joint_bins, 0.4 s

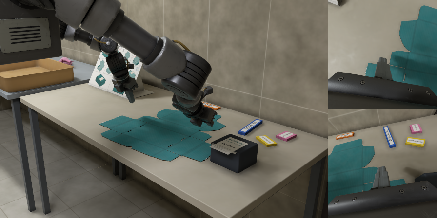R joints 50 27 -88 69 0 -37 -96, 697 -202 865, 77 9 -63, 12 -99 0, 0. L joints 62 24 -88 66 -50 -34 -54, 652 231 866, 40 5 -91, 12 -99 0, 0. Torso joints 890. Base. Camera -260 -966 1353, 64 69 -34, 73 -68 0

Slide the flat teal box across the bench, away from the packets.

122 118 123 102 139 144 126 0 120 120 122 109 146 134 116 1 128 128 128 128
